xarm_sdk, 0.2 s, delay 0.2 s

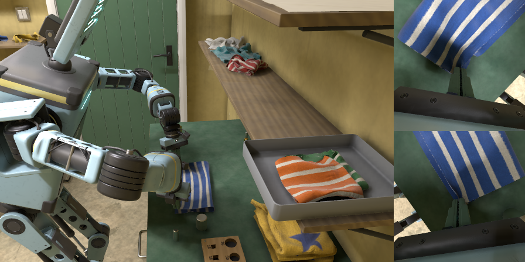R 438 -150 831, 11 29 -95, 94 -35 0, 2. L 456 126 830, 11 -23 -97, -89 -46 0, 2. Base. Camera 413 -1032 1600, 10 88 -47, 99 -11 0
right.set_servo_cartesian([438.1, -150.3, 830.9, -179.9, -17.9, 69.2])
right.set_gripper_position(12)
left.set_servo_cartesian([455.9, 125.8, 830.2, 179.8, -14.6, -62.8])
left.set_gripper_position(14)
base.move(0.0, 0.0, 0.0)

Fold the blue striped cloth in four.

right.set_servo_cartesian([432.8, -149.9, 821.7, -179.9, -17.7, 70.0])
right.set_gripper_position(6)
left.set_servo_cartesian([448.6, 126.4, 822.6, 179.4, -13.7, -63.0])
base.move(0.0, -0.1, 0.0)
